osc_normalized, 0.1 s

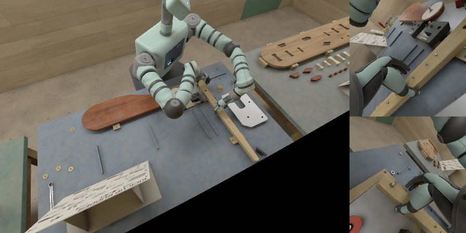R 325 17 45, 0 0 -100, 48 88 0, 53, tips 13 6 105, 17 72 106, 3 72 106. L 514 -91 44, 0 0 -100, 49 87 -1, 53, tips 13 -6 105, 18 -72 106, 3 -72 106. Base. Camera 628 -665 845, -32 41 -85, 81 59 -3

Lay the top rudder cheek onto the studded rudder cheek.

[0.001, 0.001, 0.073, 0.000, 0.000, 0.000, -0.32, 0.000, 0.000, 0.000, 0.000, 0.000, 0.000, 0.000, 0.000, 0.000, 0.000, -0.001, 0.073, 0.000, 0.000, 0.000, -0.32, 0.000, 0.000, 0.000, 0.000, 0.000, 0.000, 0.000, 0.000, 0.000, 0.000, 0.000, 0.000]
